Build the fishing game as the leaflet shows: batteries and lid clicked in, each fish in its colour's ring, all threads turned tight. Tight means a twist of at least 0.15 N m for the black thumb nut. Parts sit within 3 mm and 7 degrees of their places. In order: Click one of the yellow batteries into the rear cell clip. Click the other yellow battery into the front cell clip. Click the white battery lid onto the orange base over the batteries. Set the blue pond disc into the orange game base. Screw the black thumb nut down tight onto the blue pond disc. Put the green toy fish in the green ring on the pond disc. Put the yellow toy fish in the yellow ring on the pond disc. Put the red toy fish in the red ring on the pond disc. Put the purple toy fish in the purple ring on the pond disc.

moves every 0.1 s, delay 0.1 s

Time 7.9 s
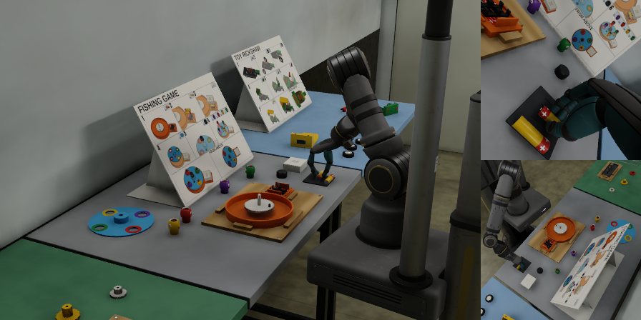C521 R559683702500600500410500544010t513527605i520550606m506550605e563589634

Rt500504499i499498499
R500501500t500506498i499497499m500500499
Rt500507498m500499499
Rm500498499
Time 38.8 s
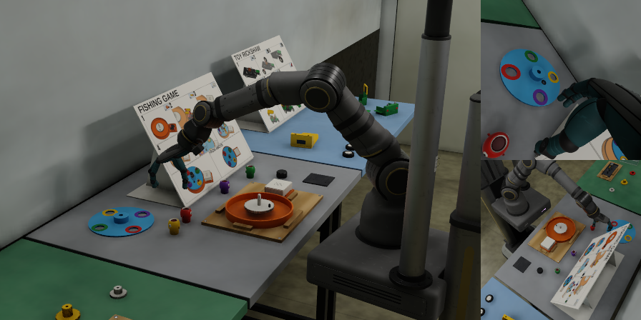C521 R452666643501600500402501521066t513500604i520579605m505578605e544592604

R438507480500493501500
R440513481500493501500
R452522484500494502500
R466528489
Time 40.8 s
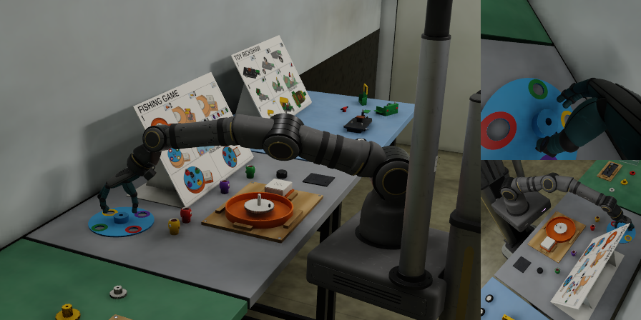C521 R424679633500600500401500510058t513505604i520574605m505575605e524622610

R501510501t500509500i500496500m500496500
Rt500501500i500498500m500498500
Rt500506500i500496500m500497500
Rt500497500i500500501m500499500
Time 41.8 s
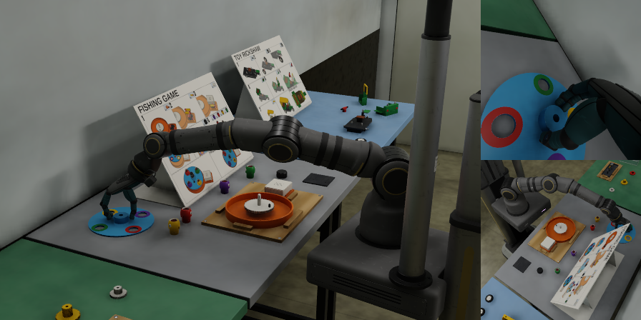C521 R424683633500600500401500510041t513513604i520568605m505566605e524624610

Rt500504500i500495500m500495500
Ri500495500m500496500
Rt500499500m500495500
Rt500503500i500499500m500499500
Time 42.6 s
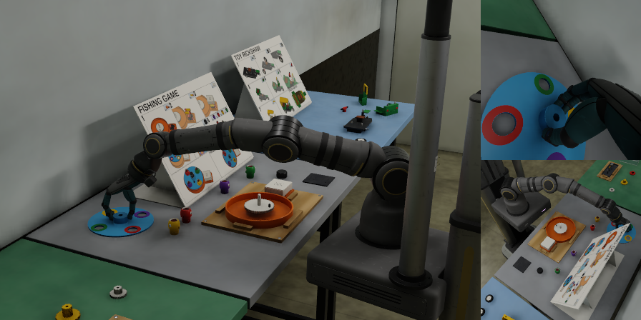C521 R424683633500600500401500510031t513518604i520562605m505561605e524624610

Ri499491499
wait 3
R501484500499501500500
R504468500499502500500
R511450499500507500500e510470485
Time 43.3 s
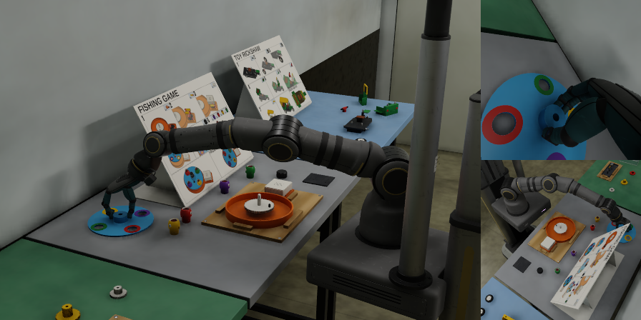C521 R424680633500600500401500511031t513518604i520562606m505561605e524623610

R522445497500513500500e518457473
R538451494500522499500e528448457
R552464492500531499500e537449448
R562480492500537499500e541459442
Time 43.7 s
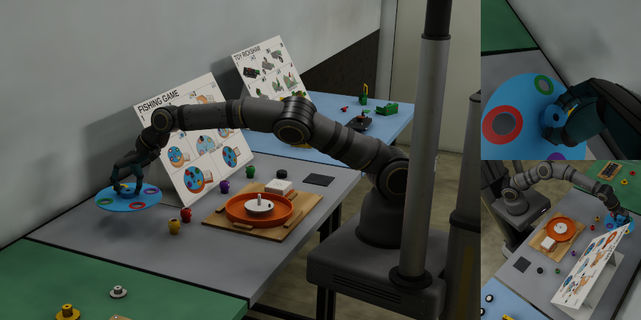C521 R432663632500600500404500528031t513518604i520562606m505561605e529610602

R565491493500540500500
R566496496500540499500
R566498498501541499500
R566498502501541499500
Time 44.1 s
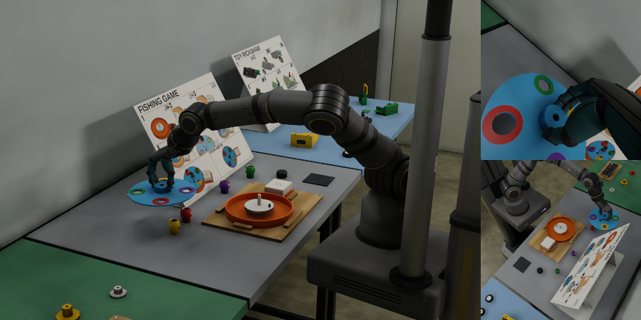C521 R454660629500600499427500568031t513518604i520562606m505561605e543598582

R566498505501541499500
R565498509501541499500e521514462
R565499512501541499500
R564499516501541499500
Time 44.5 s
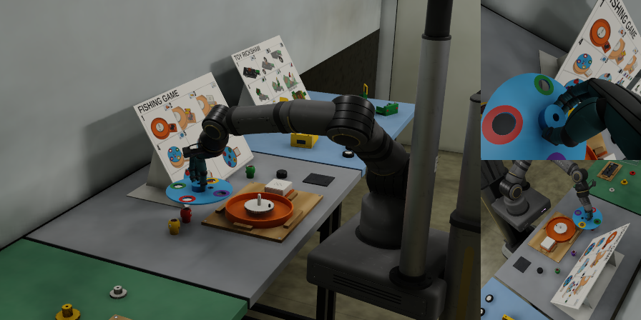C521 R477660630500600500468500595031t513518604i520562606m505561605e553599567

R564500519500541499500
R563502521500541499500
R561505521500540499500
R551511518500533499500
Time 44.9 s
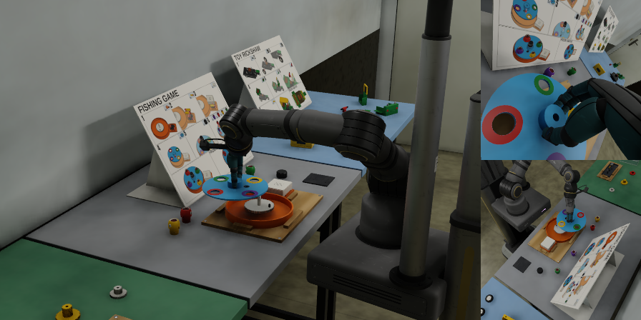C521 R499660636499600499516501599031t513518604i520562606m505561605e557604559

R538516514500524499500
R522514509501514499500
hold
hold
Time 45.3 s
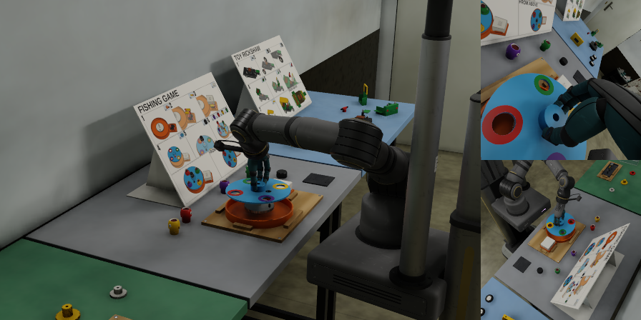C521 R512665640500600500543500590031t513518604i520562606m505561605e555608557

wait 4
R500500501
hold
hold
R500505501500499501500
R500510501501497501500
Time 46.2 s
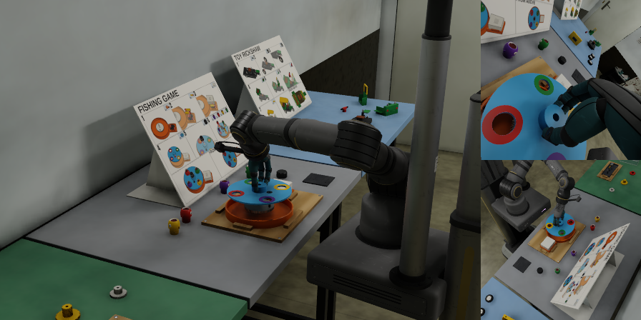C521 R512665640500600500543500590031t513518604i520562606m505561605e555608557

R501515501
R500517500
R500518501
R500517501
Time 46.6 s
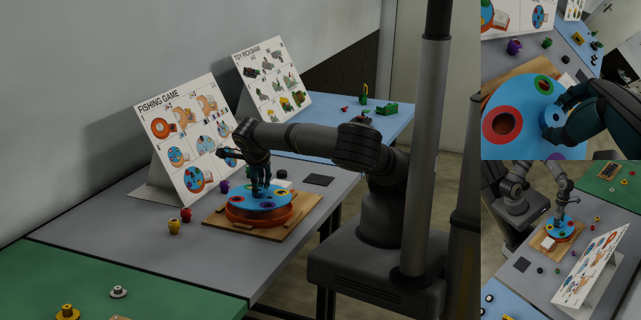C521 R512670640499600501541499591031t513518604i520562606m505561605e555609556

R500512501
hold
hold
hold
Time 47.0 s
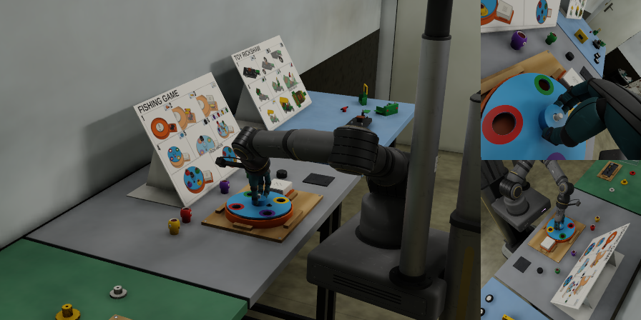C521 R512674640499600502541499591031t513518604i520562606m505561605e554611556

Rt501508499i500496499m500496499
Rt500499500i500499500m500499500
R500499501i500501500m500501500
Rt500499500i500502500m500502500
Rt500499500i500503500m500503500
Rt500498500i500503500m500503500
Rt500493500i500506500m500507500
hold
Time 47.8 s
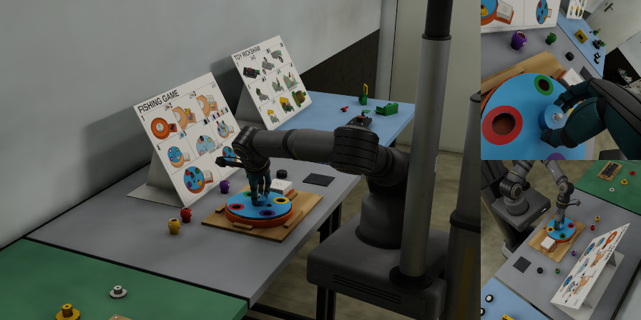C521 R512674640499600501541499591038t513514605i520565606m505565606e554611556

R501496501t500496500
R501483501
R500469501
R500460501
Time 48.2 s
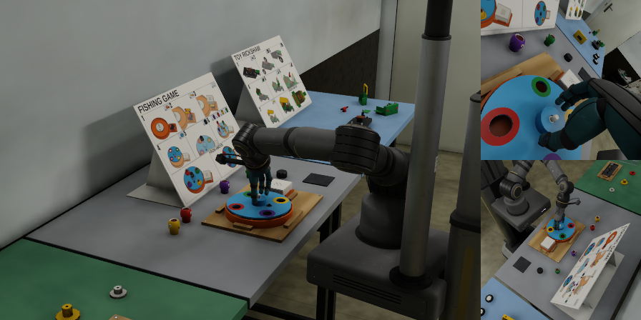C521 R512669640499600501541499591048t513509605i520570606m505570606e555609556

R500462501
R500475501
R500488501
hold
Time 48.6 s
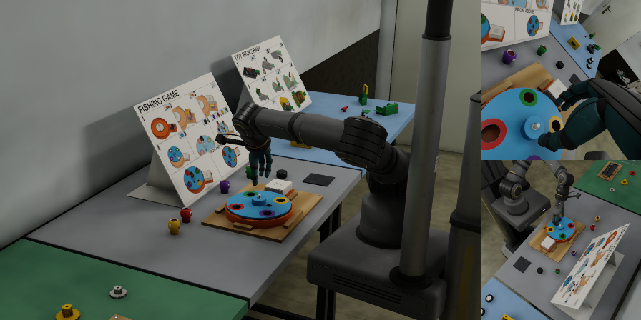C521 R512659640499600501541499591048t513509605i520570606m505570606e557607557

hold
hold
B499499500
B493491500
B485479500
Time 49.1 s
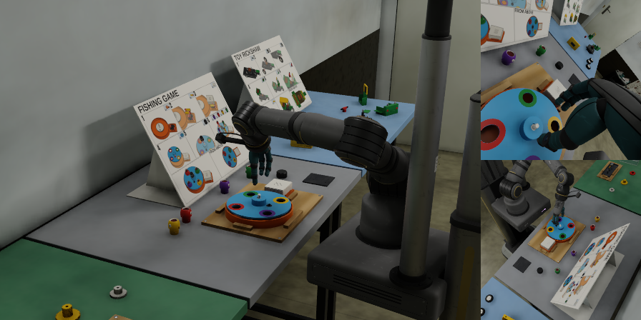C521 R512659640499600502541499591048t513509605i520570606m505570606e557607557

R503499502499500501500 B478468500
B476466500
B481473500
B490487500
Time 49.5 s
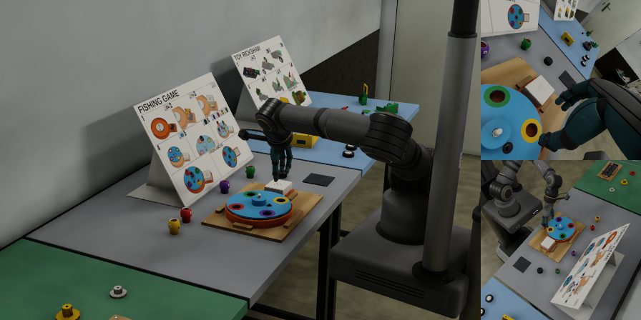C521 R527659645499600501541500591048t513509605i520570606m505570606e570606562

hold
hold
hold
hold
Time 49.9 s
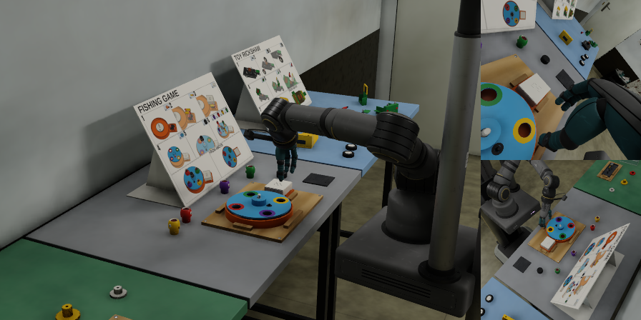C521 R529659646499600501541500591048t513509605i520570606m505570606e574606563

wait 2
R500499501
Re501503500
Re501506501
Re502510501
R500499501e503513502
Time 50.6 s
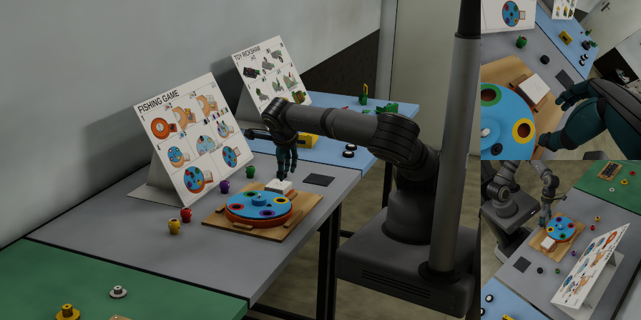C521 R529659646499600501541500591048t513509605i520570606m505570606e574607563

Re503516502
Re503518503
Re502519503
R500500501e502518503
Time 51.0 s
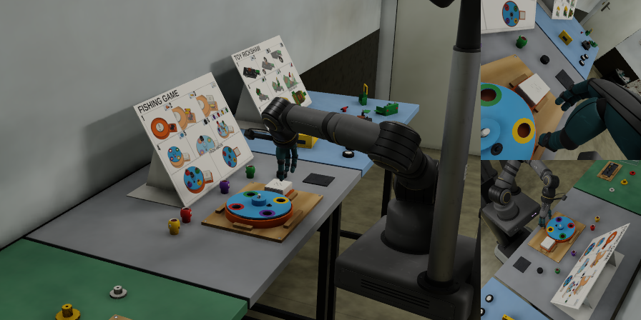C521 R529659646499600501541500591048t513509605i520570606m505570606e575612564

Re501516503
Re501514503
R500501501
Re500507501
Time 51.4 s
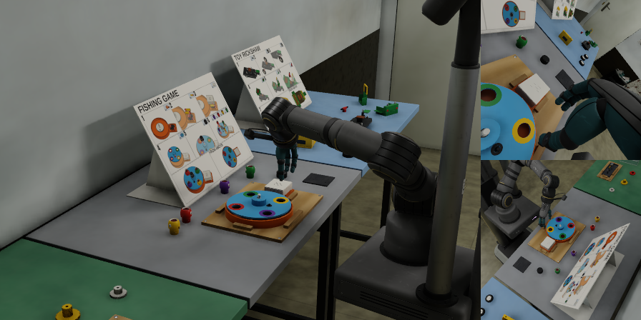C521 R529659646499600501541500591048t513509605i520570606m505570606e576618565

hold
hold
hold
R501489507500496500500t500501500i500499500m500498500
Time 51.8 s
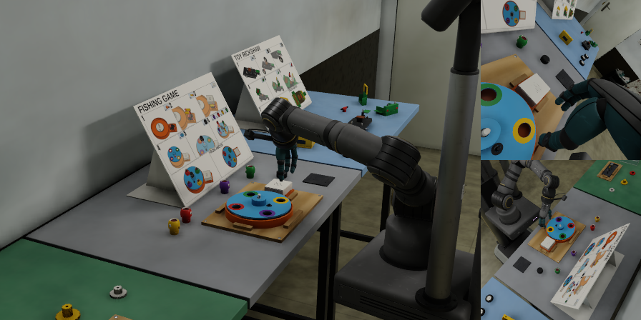C521 R529659646499600501541500591048t513509605i520570606m505570606e576620565

R501480514500491500500t500504500
R501477528500481500500t500509499i500497499m500496499
R501483540500472500500t500500499i500499500m500499500
R501490549500466500500t500498500
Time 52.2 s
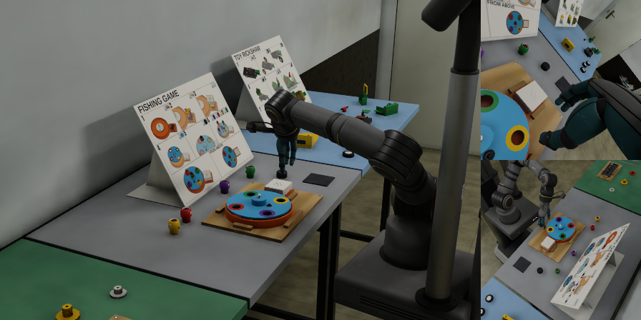C521 R529653651499600501527500596040t513515604i520568605m505567605e579614569

R501494552500463500500m500501500
R502497552500463500500
R502499552500463500500t500499500
R502500552501463500500
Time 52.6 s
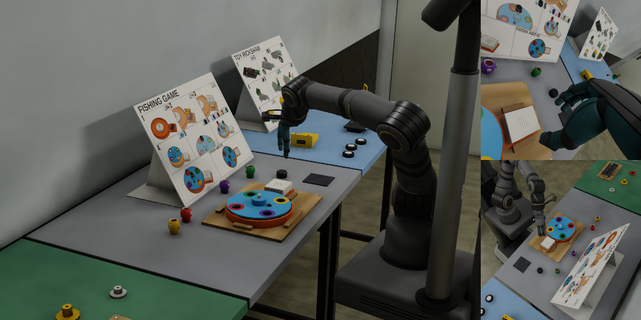C521 R530651667499600499489501599044t513511604i520568606m505568605e584604580

R501501552501462500500
R501504552501462500500
R501510553501463500500
R502519552501464501500
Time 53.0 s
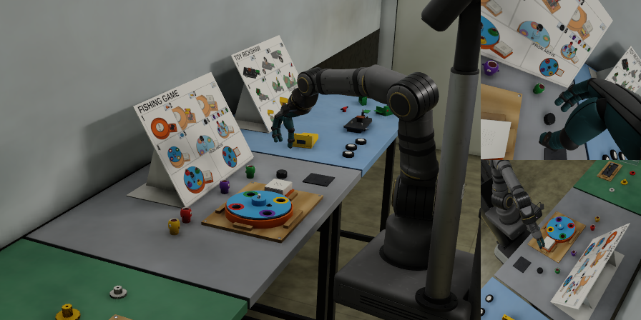C521 R530651684500600499447501585045t513511604i520568606m505568605e594595602

R501528549500465501500
R501539541500470501500
R500548533500477501500
R500551521501486501500
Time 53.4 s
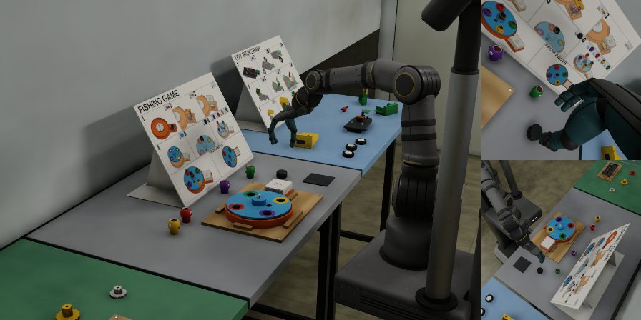C521 R531660701500600499417501555045t513511604i520568606m505568605e603597630

R500547511501492500500
R500531504
R500515501
R500504500
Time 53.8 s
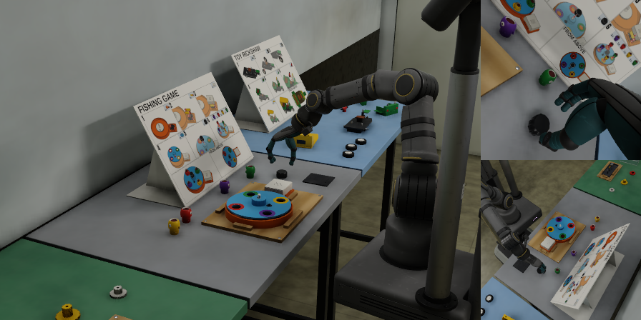C521 R531676707500600500410500543045t513511604i520568606m505568605e606604644

hold
hold
R499507500
R499514499
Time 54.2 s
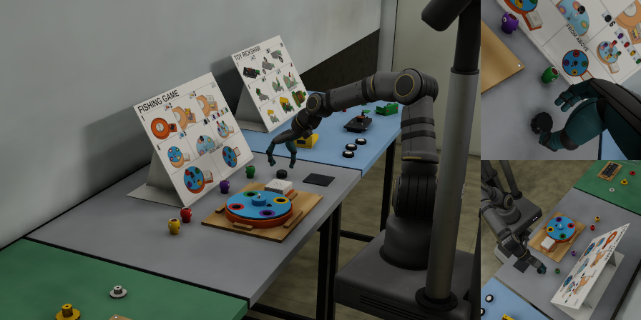C521 R531677707500600500410500543045t513511604i520568606m505568605e606604644

R499518499
R500517499
R500511500
hold
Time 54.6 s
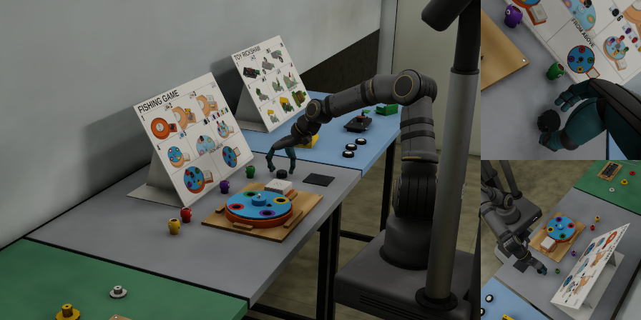C521 R531682707500600500410500543045t513511604i520568606m505568605e606605646

R500501500
hold
hold
Rt500505500i500495500m500495500
hold
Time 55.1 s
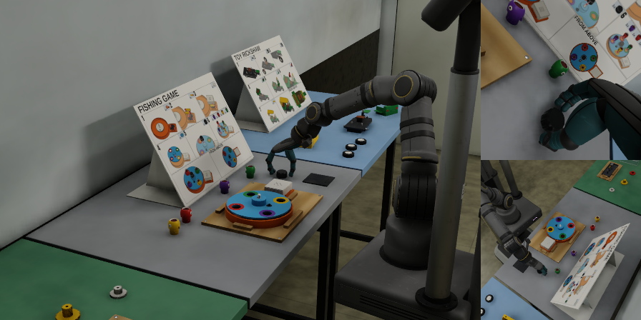C521 R531684707500600500410500544045t513511604i520568606m505568605e606606646

Rt500505500i500495500m500495500
Rt500504500i500494500m500495500
Rt500504500i500494500m500495500
Rt500504500i500494500m500495500
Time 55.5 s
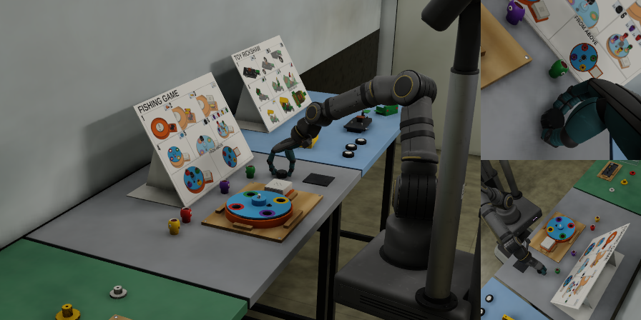C521 R531684707500600500410500544032t513516604i520561606m505561605e606606646

Rt500504500i500494500m500495500
Rt500499500m501500500
Rt500506499i500496499m500498499
Rt501514497i499495498m500496498
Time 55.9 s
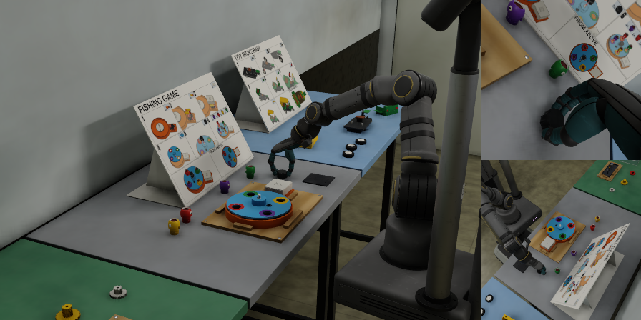C521 R531684707500600500410500544028t513517605i520556606m505558605e606606646

Rt501516496i499494498m500494498
Rt501512497i499495498m500496498
Rt501512497i499493498m500494498
Ri499492498
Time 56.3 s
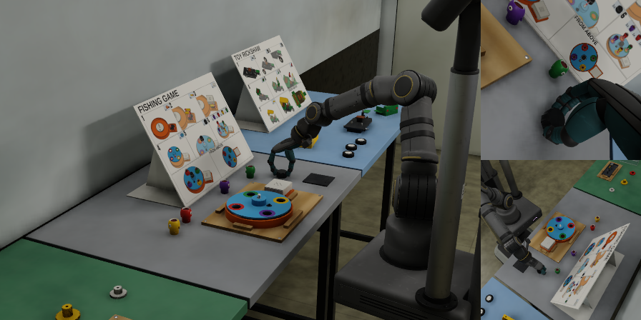C521 R531684707500600500410500544025t513519604i520557605m505558605e606606646

Rt501513497
hold
Rm500493498
Rt502514497
R500492500500499501500i498492498
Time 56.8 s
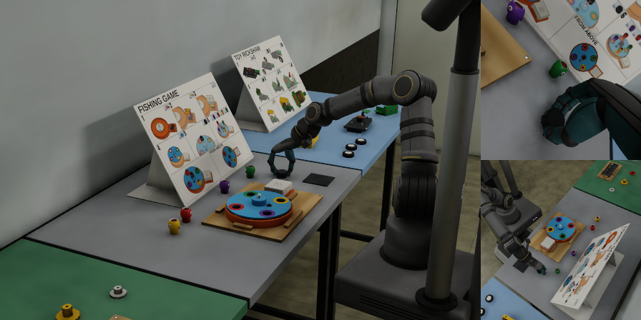C521 R531684707500600500410500543025t513519604i521556605m506557605e606606646

R499478499500498501500t502515497
R498462493500492500500e503493488
R495453485500482500500t502516496i499491498e505495489
R493454476500472500500t502517496m499493498e508499496
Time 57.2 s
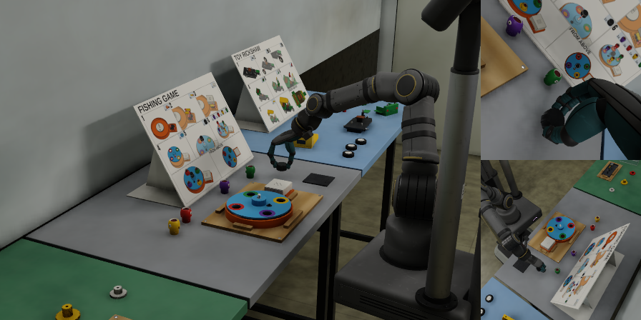C521 R531675705500600500408500539025t513519604i520556605m506557605e607604644

R492463471499465500500i499490497e509505506
R491474468499461500500e507509513
R491484468499460500500i498490497m500492497e503512518
R491490467499460500500
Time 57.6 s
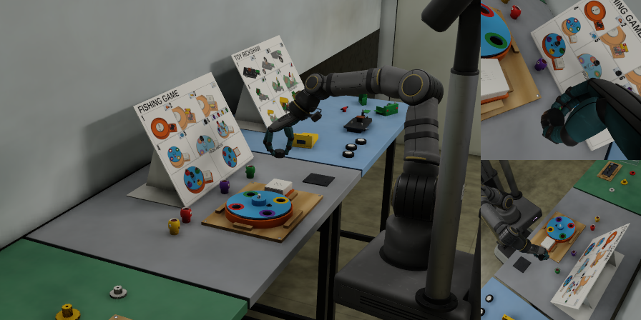C521 R527662694500600500400500492024t513519604i521556605m505557605e610606646

R491494467500460500500
R491497467500460500500
R490499468500460500500
R490500468499460500500
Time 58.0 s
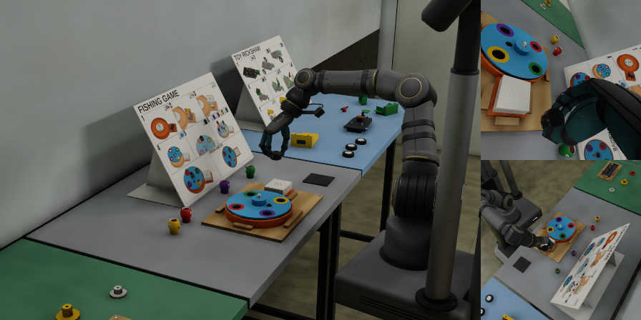C521 R524661683500600501413500451024t513519605i520556605m505557605e609610651

R490500468499460499500
R491500467499460500500e474513512
R491500467500461500500
R491500467500461500500
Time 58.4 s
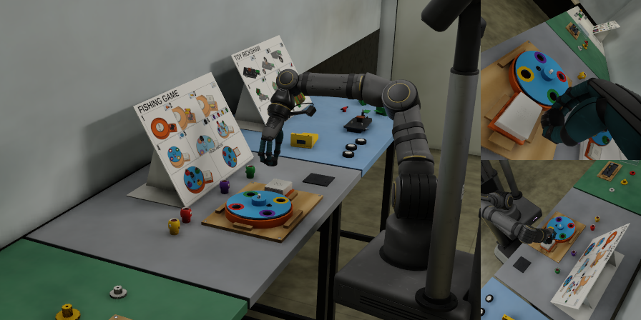C521 R521661672500600500446500416024t513519605i520556605m505557605e602615658

R490500467500461500500
R490500467500460499500
R491500467500460499500
R491501467500461500500t501518495m500493498
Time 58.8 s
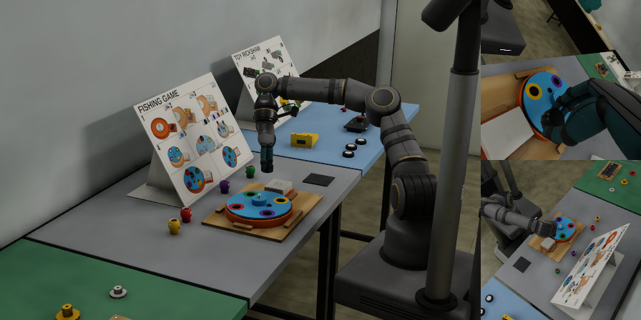C521 R518661660500600500491500400024t513519605i520556605m505557605e591620660

R491502467500461500500
R491504468500461500500
R491505468500461500500
R492508470500464500500e469507486
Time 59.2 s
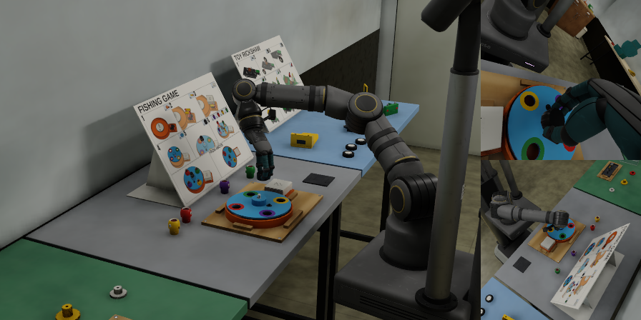C521 R514662649500600500539500408024t513519604i520556605m505557605e579624658

R493512474500470500500e475506488
R495513482500479500500e483504491
R498509491500489500500e491503496
hold
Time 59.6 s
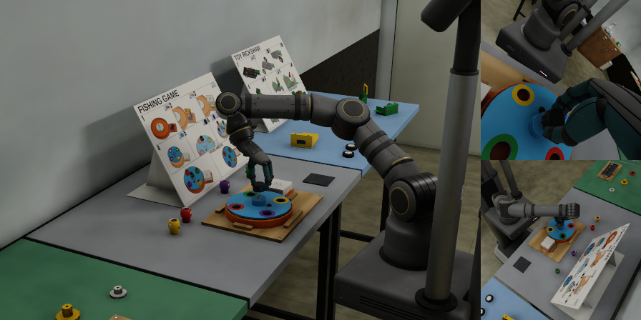C521 R512666641500600500567500426024t513520604i520556605m505557605e570626654

hold
R500499500
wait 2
R501502501
R502505501
R501507501
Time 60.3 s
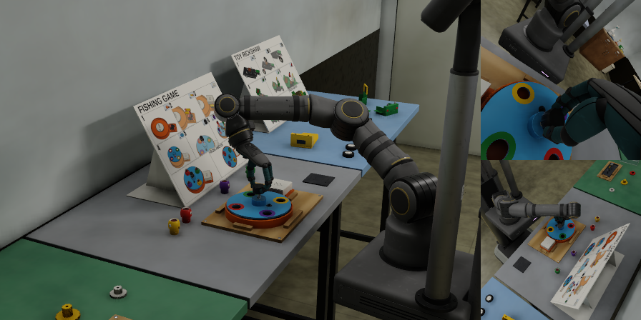C521 R512666640500600500569500427024t513520604i520556605m505557605e569627654

R501507500500502500500
R500505500500514500500
R501503500500529500500
R500500500500546500500
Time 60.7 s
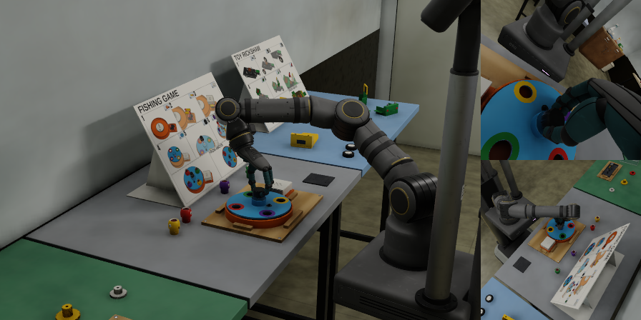C521 R512669640500600500565500424024t512519604i520556605m505557605e570627655

R500500500500557500500
R500500500499563500500e553472502
R499500500499566500500
R499500500499566500500
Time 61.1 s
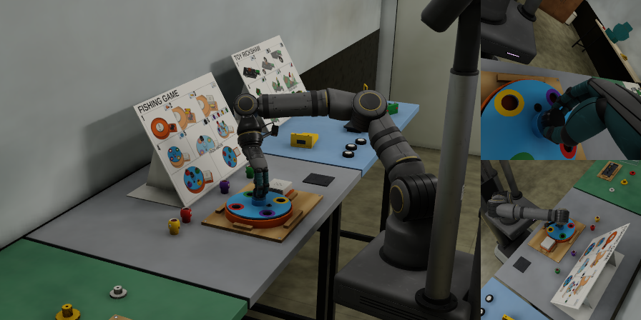C521 R512669640500600501509501400024t512519604i520556605m505557605e584621658

R499500500500566501500
R499499500500566501500
R499499501500566501500e534457437
R499499501499566500500
